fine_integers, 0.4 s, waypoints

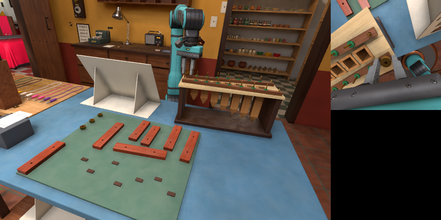R 490 37 1011, 0 0 -100, -48 -88 0, 29. Base. Camera 1351 -55 1248, -88 -1 -47, -3 100 4
49045,3702,101113,-30402,7756,-29,2945,0,0,0

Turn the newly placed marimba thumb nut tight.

49049,3666,101112,-30402,7758,-28,1746,0,-4,0
